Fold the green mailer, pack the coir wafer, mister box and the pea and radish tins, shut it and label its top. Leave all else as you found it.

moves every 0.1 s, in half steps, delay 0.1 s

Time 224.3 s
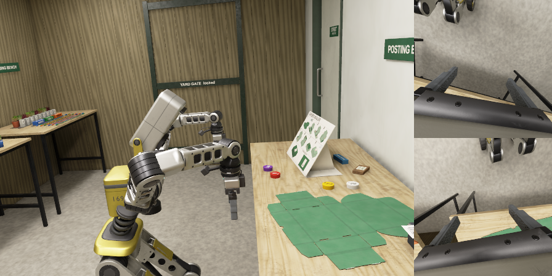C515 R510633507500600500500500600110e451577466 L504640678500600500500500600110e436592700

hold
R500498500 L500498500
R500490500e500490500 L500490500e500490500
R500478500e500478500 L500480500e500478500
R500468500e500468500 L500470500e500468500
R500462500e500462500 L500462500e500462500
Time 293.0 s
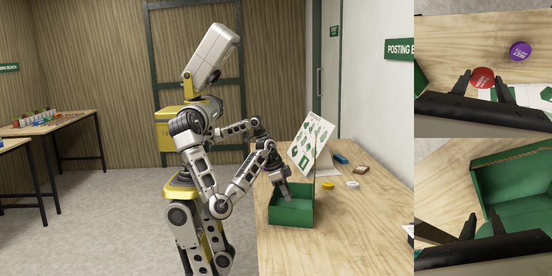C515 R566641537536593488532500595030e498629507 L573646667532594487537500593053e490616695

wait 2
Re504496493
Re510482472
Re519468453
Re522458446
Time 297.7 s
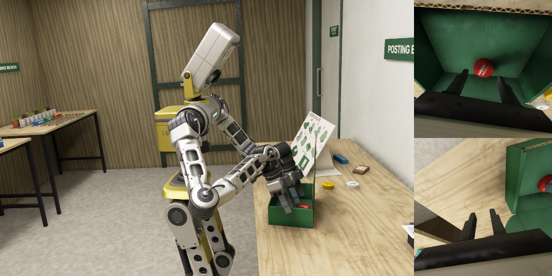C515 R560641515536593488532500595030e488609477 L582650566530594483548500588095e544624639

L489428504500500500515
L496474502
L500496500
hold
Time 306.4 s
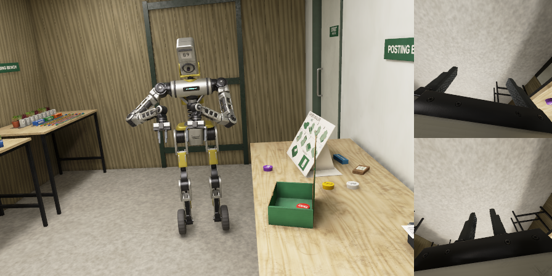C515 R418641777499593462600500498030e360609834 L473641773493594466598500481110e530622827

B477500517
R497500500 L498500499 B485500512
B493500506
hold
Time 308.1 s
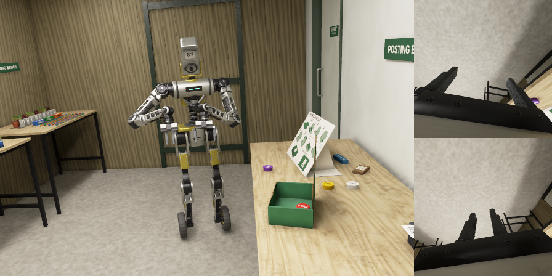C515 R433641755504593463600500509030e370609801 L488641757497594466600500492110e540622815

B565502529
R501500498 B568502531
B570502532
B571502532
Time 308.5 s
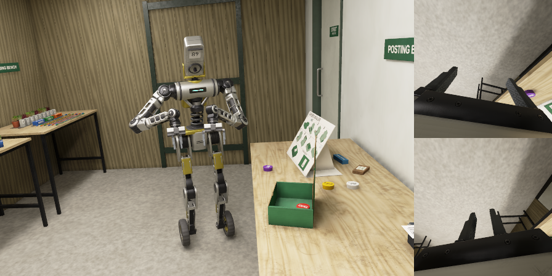C515 R450641724507593463598500518030e382609764 L504641731500594466600500501110e551622793

B570502531
B568502530
B564502529
B560502527
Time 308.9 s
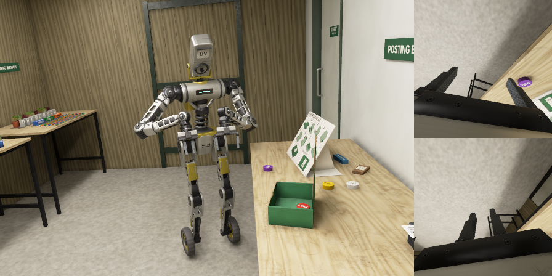C515 R470641694510593464596500527030e399609728 L523641706504594466599500511110e564622772

B555501525
B550501522
B542501519
B534501516
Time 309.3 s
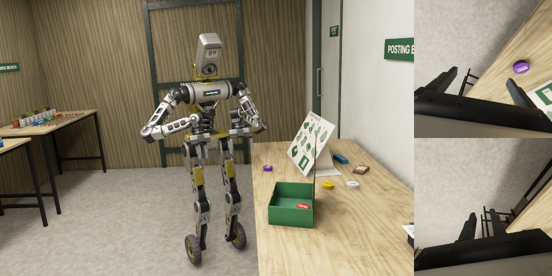C515 R487641672513593465594500534030e413609702 L540641688506594466598500518110e575622758

L499498502 B526500512
B518500508
B508500504
hold
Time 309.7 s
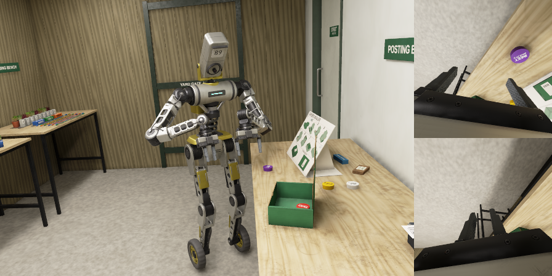C515 R495641662514593466593500537030e419609692 L548641680507594467598500521110e579622752

hold
hold
hold
hold
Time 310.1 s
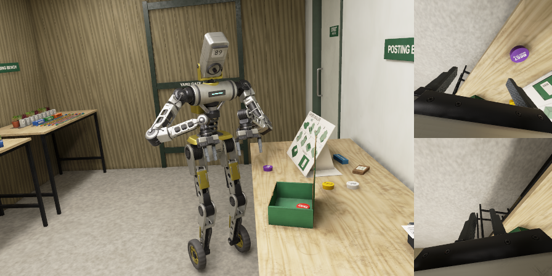C515 R495641663514593465593500537030e419609693 L547641681507594466598500521110e579622753

hold
L555470499496528486495
L609442500493556471490
L633430513496558468500
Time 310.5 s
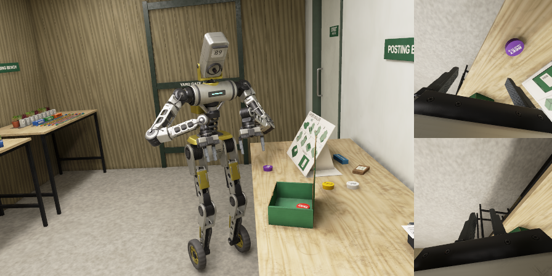C515 R495641663514593465593500537030e419609693 L559635680510592462600490501100e589618755

L630432523502546473495
L626432530507534480500
L625432535510524485496e585428542
L624432536509512492500e584412547
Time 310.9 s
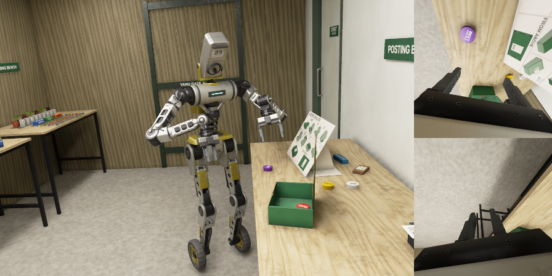C515 R495641663514593465593500537030e419609693 L586620686514591462593475473091e608605763

L623428538506504500496e570416554
L618426537503498505500e550436552
L617426535499492510495
L615426537494490516500
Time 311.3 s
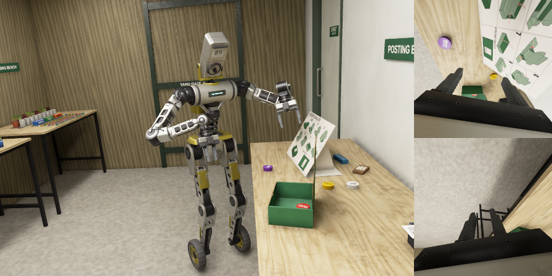C515 R495641663514593465593500537030e419609693 L612604693511593464594479473082e620590774

L615426537489488522495
L616432540484486526500
L617442541478486529494
L622458545473486529500
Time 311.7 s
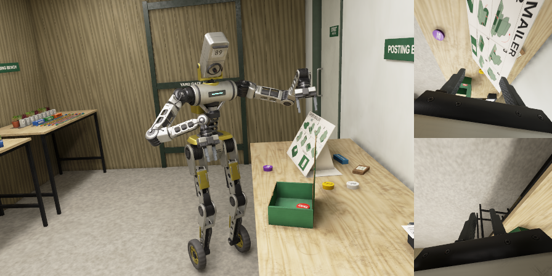C515 R495641663514593465593500537030e419609693 L637590702497589454599495484071e624583783

L626476549468484528494
L627502554468482523500
L624520557469478516495
L618532562472476508500
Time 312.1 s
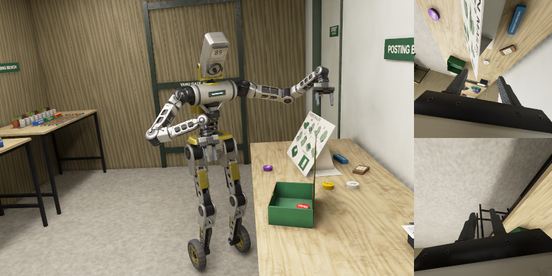C515 R495641663514593465593500537030e419609693 L664589713489574434599511496060e625583793

L605534562479478503500
L567526541487484500500
L530514517
hold
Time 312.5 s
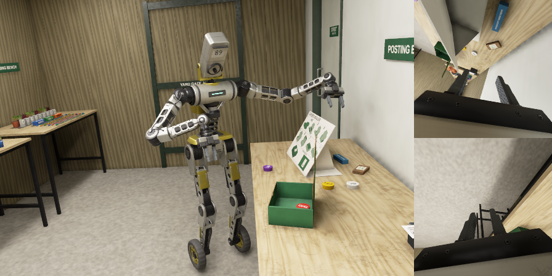C515 R495641663514593465593500537030e419609693 L680594722496566425599512506060e624583797

hold
hold
hold
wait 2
R500508500e500506500 L500508500e500506503
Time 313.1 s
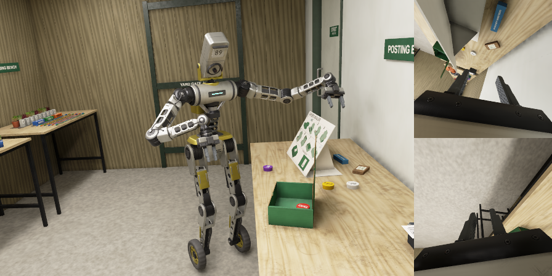C515 R495641663514593465593500537030e419609693 L680594722496567425599512506060e624583797

R500520500e500520500 L500520500e500518503
R500532500e500534500 L500532500e499534502
R500542500e500542500 L500542500e499544502
R500554500e497546503 L500552500e499550502
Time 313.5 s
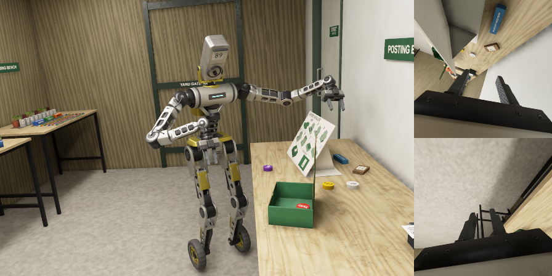C515 R495647663514593465593500537030e419615693 L680600722496567426599512506060e624590797

R500556500e499546504 L500554500e497550503
R500548500e500544503 L500548500e499544502
R500538500e500540500 L500538500e500540500
R500536500e500540500 L500538500e500540500
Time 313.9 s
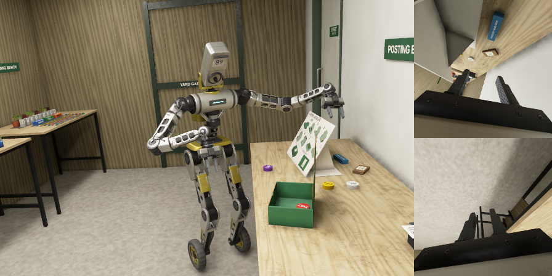C515 R495658663514593465593500537030e419625693 L680611722496567426599512506060e624599798

R500538500e500540500 L500538500e500540500
R500540500e500540500 L500540500e500540500
R500542500e500540500 L500540500e499540502
R500540500e500540500 L500542500e499540502
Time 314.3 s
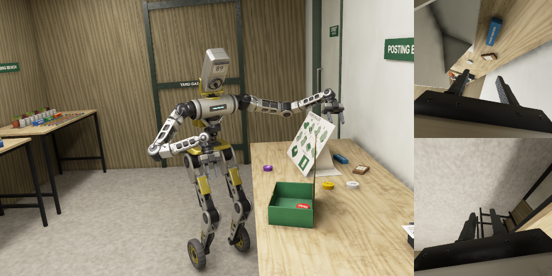C515 R495667663514593465593500537030e419634693 L680620722496567426599512506060e624608798

R500538500e501540498 L500538500e500540500
R500538500e501540498 L500538500e500540500
R500534500e500540497 L500534500e501538498
R500524500e501532496 L500524500e501530498
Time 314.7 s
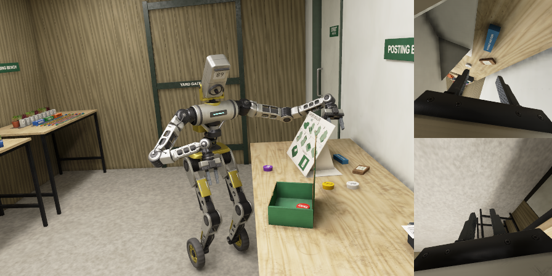C515 R495675663514593465593500537030e419642693 L680628722496567426599512506060e624617798

Re503516497
hold
hold
hold
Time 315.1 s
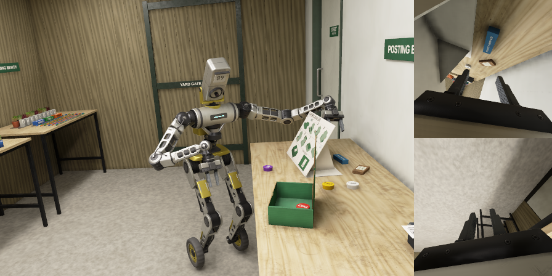C515 R495676663514593465593500537030e419644693 L680629722496567426599512506060e624618797

hold
L500532497499498502497
L498564493499496502500
L496578489
L497576487500498500500
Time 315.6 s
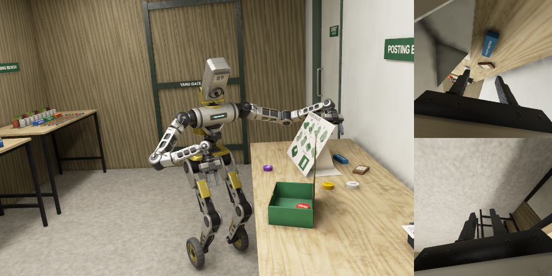C515 R495676663514593465593500537030e419644693 L680638721497566425599513507057e623623799

L497574485500498500500
L500574482
L499572476
L499570473
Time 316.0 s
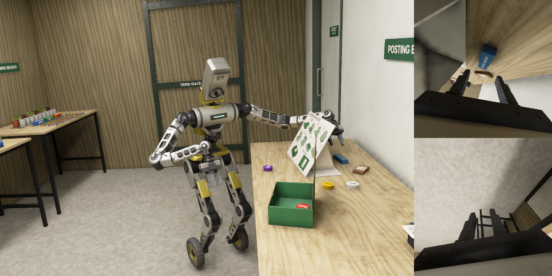C515 R495676663514593465593500537030e419644693 L679654717498566425599513508057e620630796

L499560476
L500548482
L499528489
hold
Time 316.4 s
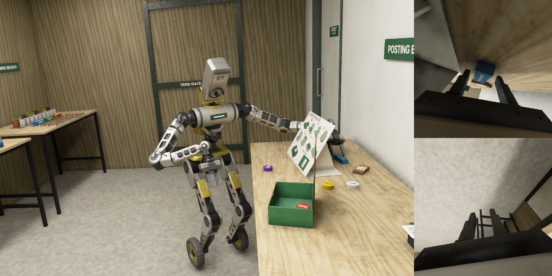C515 R495676663514593465593500537030e419644693 L679666712497566425599513508057e619633792

hold
L502498501500498500476
hold
hold
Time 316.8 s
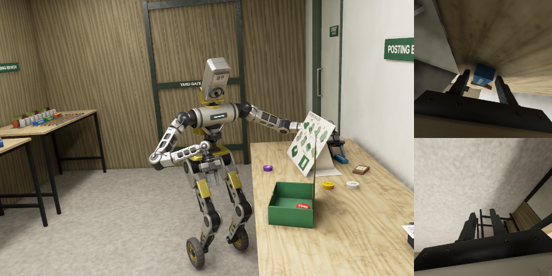C515 R495676663514593465593500537030e419644693 L679666712498566425599513509036e619633792

hold
L499494502
L499458510500500500496
L501420517
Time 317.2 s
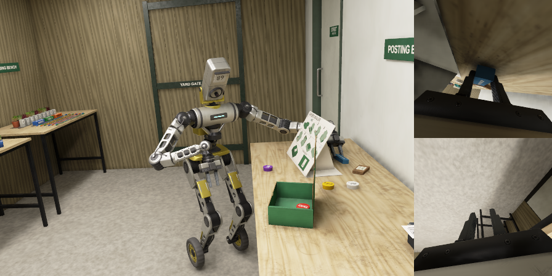C515 R495676663514593465593500537030e419644693 L679665713498566425599513509035e619632793

L500400518
L500400516
L501400514
L500400513
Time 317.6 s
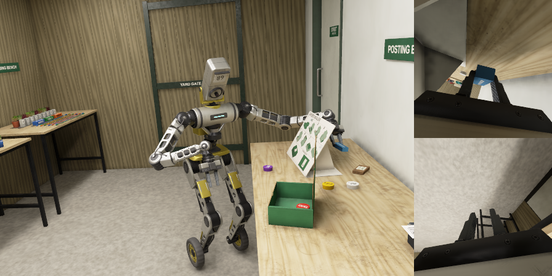C515 R495676663514593465593500537030e419644693 L679644716498566425599513509035e622625796

L500404513
L499412510
L500442506
L500474503
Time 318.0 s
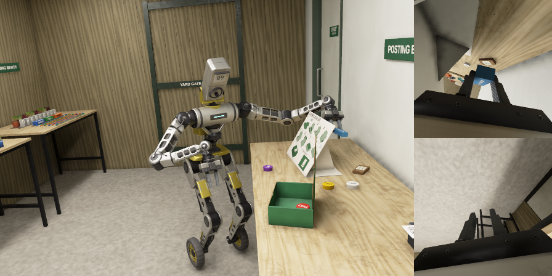C515 R495676663514593465593500537030e419644693 L679624719498566425599513509035e625617795

hold
hold
L500500500
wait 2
R500494500e500492500 L500494500e500490506
